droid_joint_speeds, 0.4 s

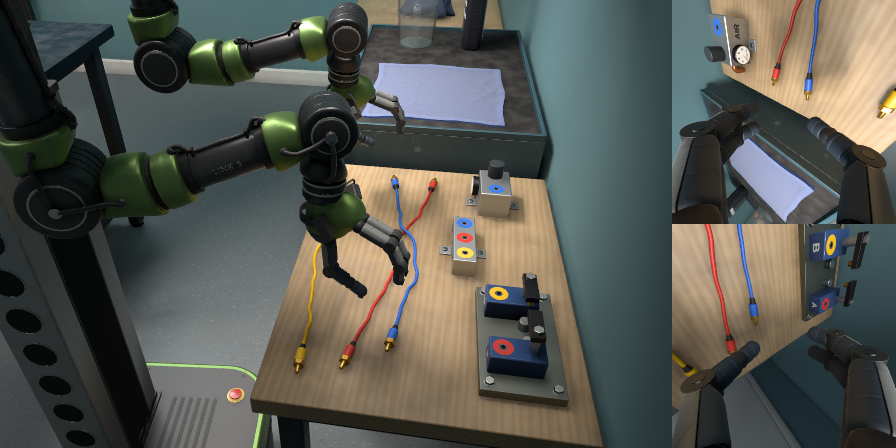R joints -12 -2 108 -7 -111 26, 512 -197 126, 57 -28 -77, 78 -13 62, 52, tips 0 -36 145, 12 34 146, -12 34 146. L joints -2 -1 108 -8 -111 2, 522 240 126, 58 13 -80, -81 4 -58, 52, tips 0 35 145, 12 -34 147, -12 -34 147. Torso joints 798. Base. Camera 491 -807 688, -5 79 -61, 100 6 -1

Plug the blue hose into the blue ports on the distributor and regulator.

[0.00, 0.00, 0.01, 0.00, -0.01, 0.00, 0.58, 0.000, 0.000, 0.000, 0.000, 0.000, 0.000, 0.000, 0.000, 0.000, 0.00, -0.01, 0.01, 0.00, 0.00, 0.00, 0.58, 0.000, 0.000, 0.000, 0.000, 0.000, 0.000, 0.000, 0.000, 0.000, -0.090, 0.000, 0.001, 0.000]
